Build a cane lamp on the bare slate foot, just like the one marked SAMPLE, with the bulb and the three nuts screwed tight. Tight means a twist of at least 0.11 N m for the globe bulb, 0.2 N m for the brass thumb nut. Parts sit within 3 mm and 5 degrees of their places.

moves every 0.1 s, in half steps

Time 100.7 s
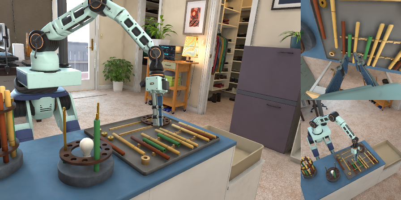C515 R514582464512594469551521583021e441463514

R547526558504536455500
R542534551505532459500
R529542534504520474500
R511542515501508488500
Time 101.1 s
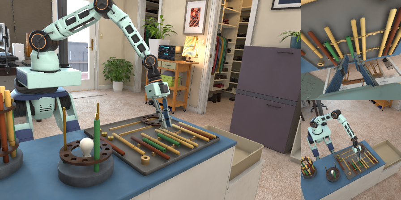C515 R523589475531589466572501569021e444465526

R502528502
R500508500
R500500500500500500500
hold
R500500500
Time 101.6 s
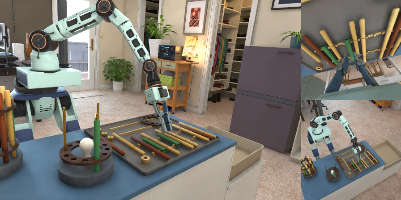C515 R523592475532588466573500568021e445467527

hold
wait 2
R500512500
R500524502
R500530502
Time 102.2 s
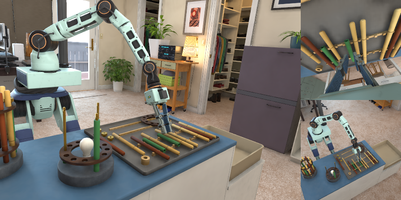C515 R523595475532589466573500568021e446469527

R500526500
R500524500
R502520500
R500520500
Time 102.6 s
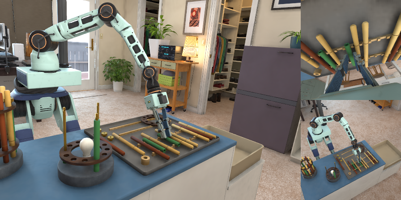C515 R523600475532589466573500568021e448473527

R500516500
R500510500
R500506500
hold
